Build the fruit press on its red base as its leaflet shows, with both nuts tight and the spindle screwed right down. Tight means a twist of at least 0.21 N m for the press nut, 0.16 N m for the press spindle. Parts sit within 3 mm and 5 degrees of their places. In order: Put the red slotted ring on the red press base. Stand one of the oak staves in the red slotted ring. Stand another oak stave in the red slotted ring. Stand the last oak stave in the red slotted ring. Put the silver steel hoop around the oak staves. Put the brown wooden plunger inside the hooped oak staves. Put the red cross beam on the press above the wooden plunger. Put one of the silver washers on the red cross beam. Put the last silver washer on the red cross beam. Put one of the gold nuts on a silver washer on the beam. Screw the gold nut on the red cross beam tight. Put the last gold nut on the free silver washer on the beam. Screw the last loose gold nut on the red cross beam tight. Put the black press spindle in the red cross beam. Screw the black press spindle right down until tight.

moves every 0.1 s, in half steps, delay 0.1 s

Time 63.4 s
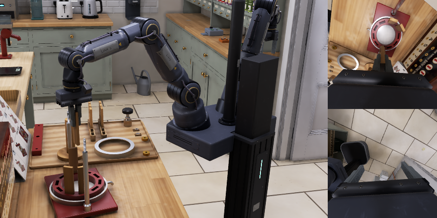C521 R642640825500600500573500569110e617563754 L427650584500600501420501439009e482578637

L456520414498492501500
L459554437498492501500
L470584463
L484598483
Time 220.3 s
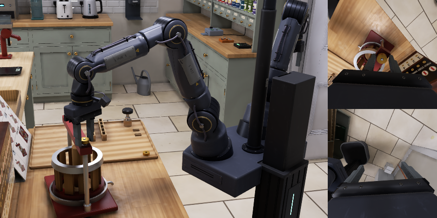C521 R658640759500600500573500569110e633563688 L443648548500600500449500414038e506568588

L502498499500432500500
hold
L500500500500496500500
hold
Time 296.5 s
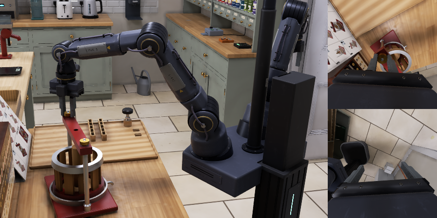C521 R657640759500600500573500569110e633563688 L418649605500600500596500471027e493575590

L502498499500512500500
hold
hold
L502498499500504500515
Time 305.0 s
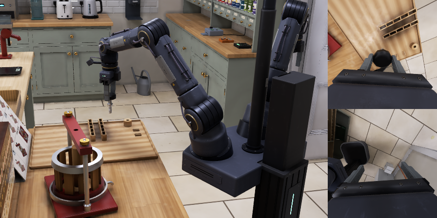C521 R658640759500600500573500569110e633563688 L444659683499600501519499598053e492577627

L480468409500412500500
L484468407500410500500
L484468407500410500500
L485470411500412500500
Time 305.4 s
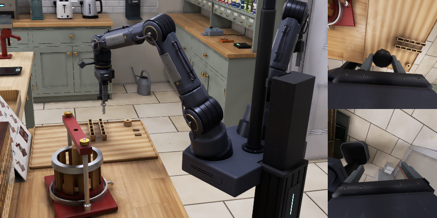C521 R658640759500600500573500569110e633563688 L440653664500600501456499590053e497571617

L487470410500412500500
L487468410500412500500
L488468408499412498500
L490468407499412498500
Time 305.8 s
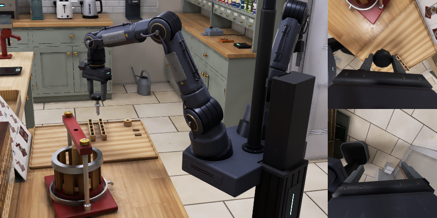C521 R658640759500600500573500569110e633563688 L437647646499600501411499546053e502568609

L491466404500408500500
L494468405498412501500
L495468403498412501500
L494466396500410500500
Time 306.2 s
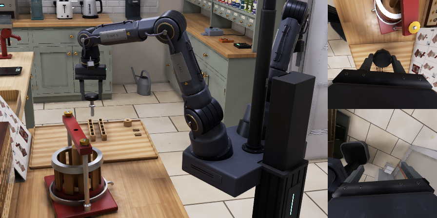C521 R658640759500600500573500569110e633563688 L435640626500600500402500483053e507566601

L496464394500410500500
L496464389500412500500
L497464391500416500500
L500462388500420500500
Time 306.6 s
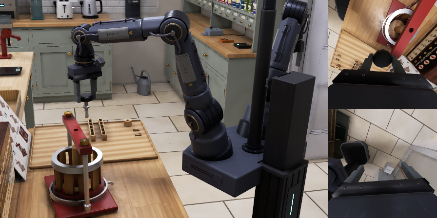C521 R658640759500600500573500569110e633563688 L434633604500600500432500427053e510565595

L502464393499426498500
L502470400500436500500
L501480411498450501500
L501500439498468501500
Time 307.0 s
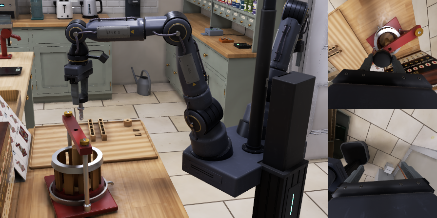C521 R658640759500600500573500569110e633563688 L434627582500600501476501403053e511565592

L501518465499484498500
L501518487
hold
hold
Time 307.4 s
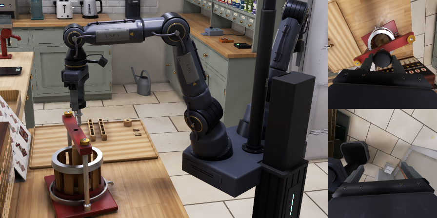C521 R657640759500600500573500569110e633563688 L433629576501600500487500401053e509566593

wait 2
L500500500
L501500502
hold
L503498501
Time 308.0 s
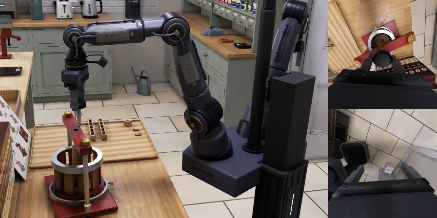C521 R658640759500600500573500569110e633563688 L433629576501600500487500401053e509566593

hold
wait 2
L497500499
L494504500
L491506499
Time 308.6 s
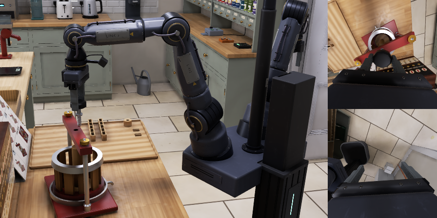C521 R658640759500600500573500569110e633563688 L433629576501600500487500401053e509566593

L491506499498500501500
L494506500
L496508502
L497508499
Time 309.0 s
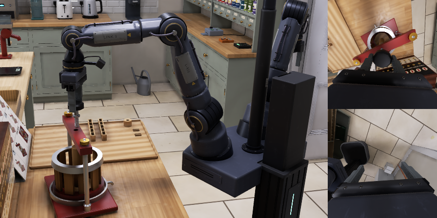C521 R658640759500600500573500569110e633563688 L431631576500600499487499401053e507566595

L497508499
L499510498501498502500
L500510500
L502510499
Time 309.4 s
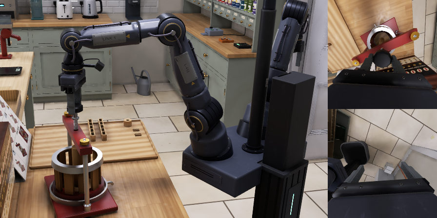C521 R657640759500600500573500569110e633563688 L430633577500600499488499401053e506567595

L502510499
L502510499
L502510499
L502510499
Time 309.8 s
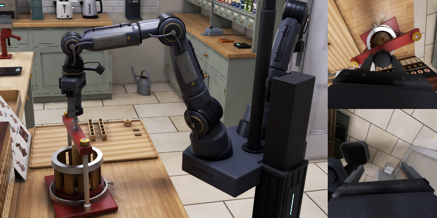C521 R658640759500600500573500569110e633563688 L430636577500600500488500401053e506567595

L502510499
L502508499
L502510499
L502510499
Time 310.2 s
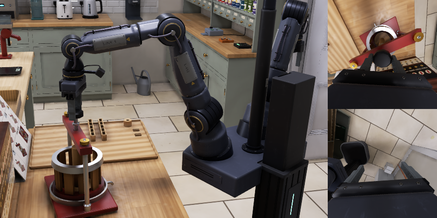C521 R658640759500600500573500569110e633563688 L431638577500600500488499401053e506567595

L500510500
L502498499
hold
hold
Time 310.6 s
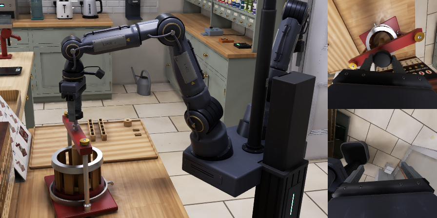C521 R658640759500600500573500569110e633563688 L430639577499600500488499401053e505567596

hold
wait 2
L502498499499550498500
L502498499501598497500
L502498499501622497500
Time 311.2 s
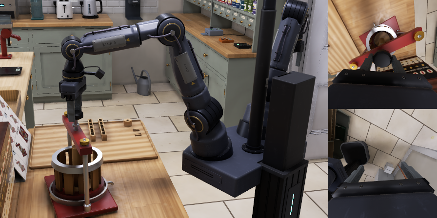C521 R658640759500600500573500569110e633563688 L430639577500600499476499403053e505567595

L502498499501620497500
L502498499501622497500
L502498499501622497500
L502498499501622497500
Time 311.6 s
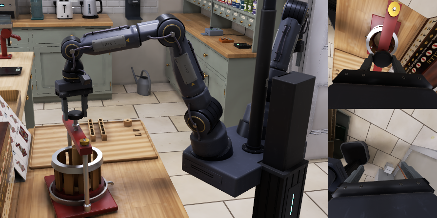C521 R658640759500600500573500569110e633563688 L430639577500600500410500456053e506567593

L502498499501622497500
L502498499501622497500
L502498499501622497500
L502498499501620497500
